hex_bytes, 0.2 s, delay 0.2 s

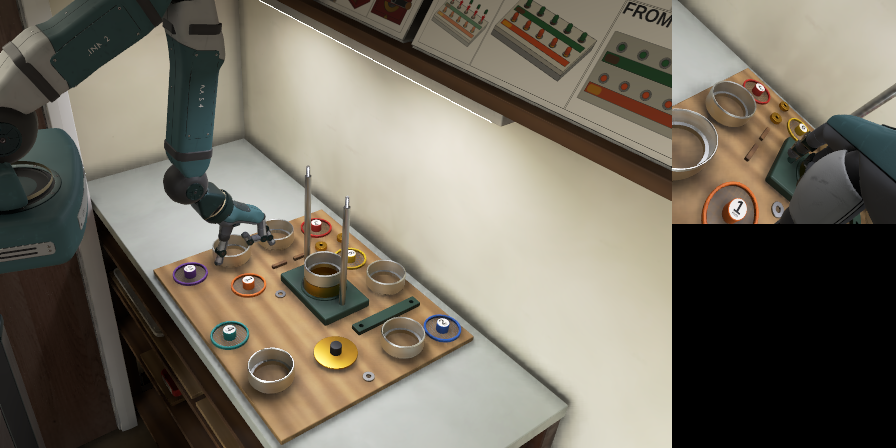R -154 817 1071, 1 100 2, 83 -2 56, 72, tips 16 -12 123, 15 106 124, 6 44 74. Base. Camera 928, 2 57 82, 100 -3 0

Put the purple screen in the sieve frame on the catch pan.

9C56E08808037F568D3FB800800800800800800800800800800800800
